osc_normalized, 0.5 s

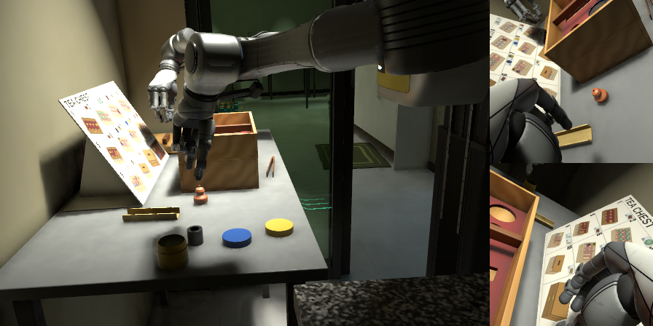R 724 -237 153, 3 8 -100, 34 93 9, 19, tips 16 33 134, 26 68 136, 7 68 135, -11 43 71. L 590 235 135, 14 11 -98, -38 92 5, 44, tips 12 -10 134, 16 -92 135, 7 -47 80, -11 -44 71. Base. Camera 489 986 372, 0 -95 -30, -100 1 -5

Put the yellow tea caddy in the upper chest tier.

[0.000, 0.000, 0.000, 0.000, 0.000, 0.000, 0.63, 0.000, 0.000, 0.000, 0.000, 0.000, 0.000, 0.000, 0.000, 0.000, 0.000, 0.000, 0.000, 0.129, 0.444, -0.127, 0.149, -0.079, 0.529, 0.17, 0.000, 0.000, 0.000, 0.000, 0.000, 0.000, 0.000, 0.000, 0.000, 0.000, 0.000, 0.000, 0.000, 0.000, 0.000]
